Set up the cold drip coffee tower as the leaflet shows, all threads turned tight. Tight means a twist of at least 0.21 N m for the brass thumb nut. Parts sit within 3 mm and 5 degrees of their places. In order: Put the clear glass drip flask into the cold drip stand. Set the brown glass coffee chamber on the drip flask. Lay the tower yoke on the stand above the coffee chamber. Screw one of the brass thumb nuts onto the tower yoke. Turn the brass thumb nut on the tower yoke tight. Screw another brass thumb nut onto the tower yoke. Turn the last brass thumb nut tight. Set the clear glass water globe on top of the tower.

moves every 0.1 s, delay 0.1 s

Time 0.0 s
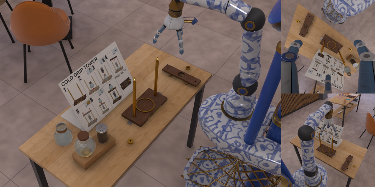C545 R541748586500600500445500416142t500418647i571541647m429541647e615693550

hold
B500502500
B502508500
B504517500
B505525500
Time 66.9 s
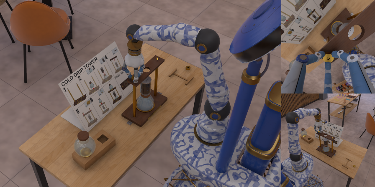C545 R497780559499600500594501467024t500481646i517510646m482510647e565696517

R500499499500484500500t500498500i501501500m498501500
R500499499500467500500t500498500i502501500m498501500
R500500500500449500500t500496499i503501499m497502500
R500500501500441500500
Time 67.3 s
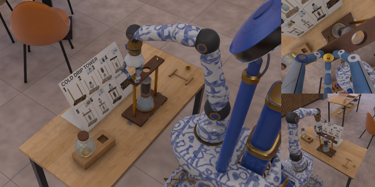C545 R497780559499600500600501503029t500478647i519512647m480511647e566696518

R500500500500440500500t500498500
R500500500500440500500i501501500
R500500500500440500500t500499501
R500500501500439500500t500499500i501500501
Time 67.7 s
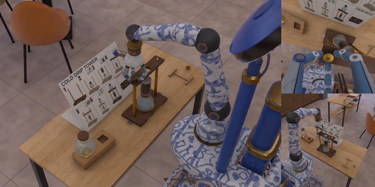C545 R497780559500600500560500580034t500475646i521513646m478513647e566696519

R500500500500439500500i501500501
R500500500500440500500
R500500500500440500500
R500499500499440500500
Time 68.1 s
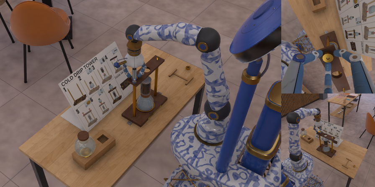C545 R497780559500600500475500597035t500474646i522513647m478513647e566696520

R500499500499440500500
R500500500500439500500
R500500500500439500500
R500500500500440500500
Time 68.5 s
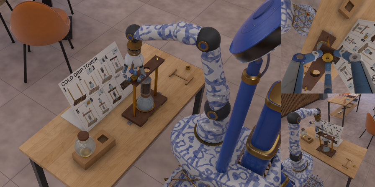C545 R497780559500600500409500541035t500474646i522513647m478513647e567696521

R500500500500440500500
R501500500500440500500
R500500500500439500500
R500500500500439500500
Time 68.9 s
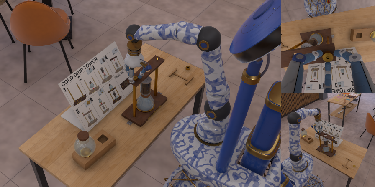C545 R497780559500600500411500454035t500474646i522513647m478513647e567696522

R500500500500440500500
R500500500500440500500
R500500500500440500500
R500500500500439500500e503500506
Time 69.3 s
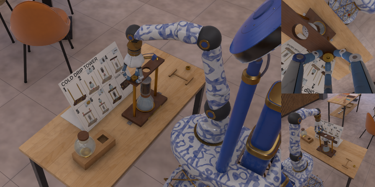C545 R497780559500600500480500402035t500474646i522513647m478513647e568696523

R501499500500439500500
R501499501500440500500
R500500500500444500500
R500500500500465500500
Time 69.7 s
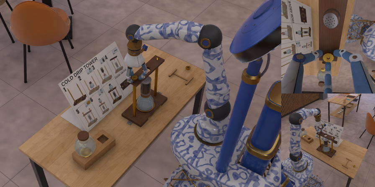C545 R497780559500600500564500423035t500474646i522513647m478513647e569696525

R500500500500487500500
R500500500
hold
Rt500502500i497499500m503499500
